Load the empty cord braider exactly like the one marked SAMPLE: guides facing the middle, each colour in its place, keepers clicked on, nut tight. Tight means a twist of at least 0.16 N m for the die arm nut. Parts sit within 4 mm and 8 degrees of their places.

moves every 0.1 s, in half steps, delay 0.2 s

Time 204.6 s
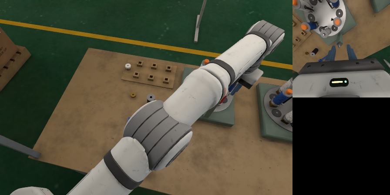C559 R570634343500600500571500429036e503574279

hold
hold
hold
R499500499
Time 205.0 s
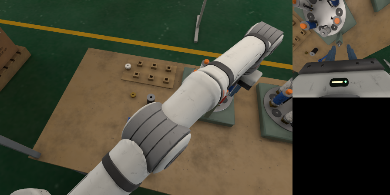C559 R570635343500600500571500429036e503574279

R486498494
R471498486
R446498473
R427498461
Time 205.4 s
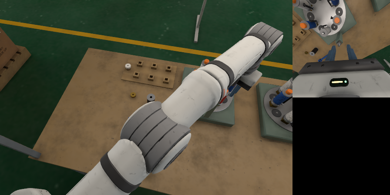C559 R569635342500600500571500429036e502571278

R407504452
R395518447
R389536444
R387554441
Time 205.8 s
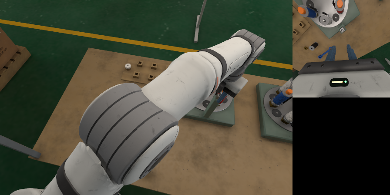C559 R558635336500600500571500429036e492548272

R387564441
R387568441
R388568442
R388568442
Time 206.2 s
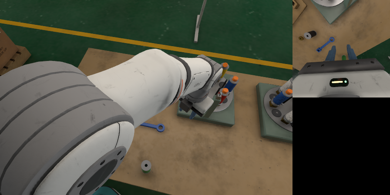C559 R531646323501600500571500429036e480533266

R388568442
R388568442
R388568442
R387568444
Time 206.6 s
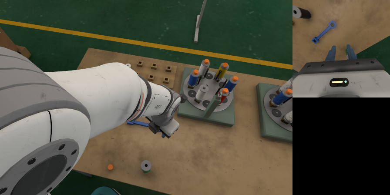C559 R507661310501600500571499429036e472528265

R387568444
R388568442
R394566445
R403564450
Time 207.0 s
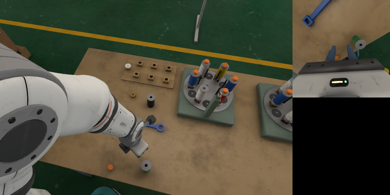C559 R482676298501600500571499429036e467529271

R424550461
R452534474500500500500
R475518485
R490506495
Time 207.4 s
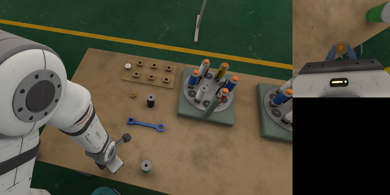C559 R462689287500600500571500429036e461537282

hold
hold
R501520499
R501540499
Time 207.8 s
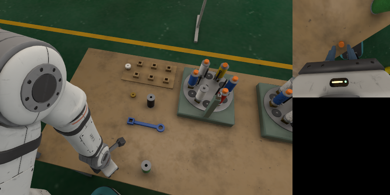C559 R459691285500600500571500429036e459539285

R503542500
R500528500
R500512500
hold
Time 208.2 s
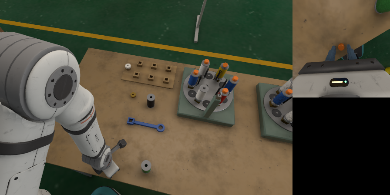C559 R459698285500600499571500429036e461546290

R500500500
R499500499500500500464
hold
hold
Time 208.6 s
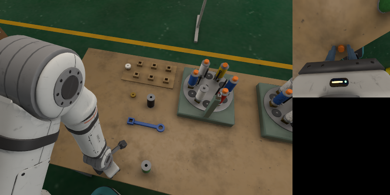C559 R459699285500600500571500429036e462548291

hold
hold
hold
hold
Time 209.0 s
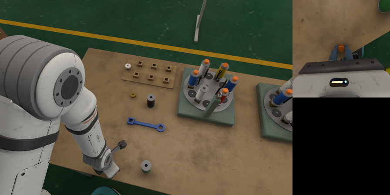C559 R459699285500600500571500429021e462548291

hold
R501484501
R501470501
R500470497
R500478497
R500488500
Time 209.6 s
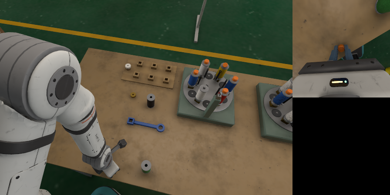C559 R459696286500600500571500429021e461544289

hold
hold
hold
B505500500
